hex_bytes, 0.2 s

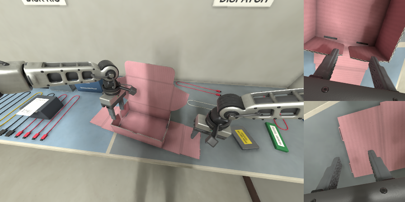R 207 440 218, -9 100 4, -94 -10 32, 51. L -162 400 329, -4 100 -8, -34 -9 -94, 58. Base. Head 0 45. Camera 483, 0 70 71, 100 0 0

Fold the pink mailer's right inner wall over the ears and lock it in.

7F980580380080080089080080080080080080072D800800800800800
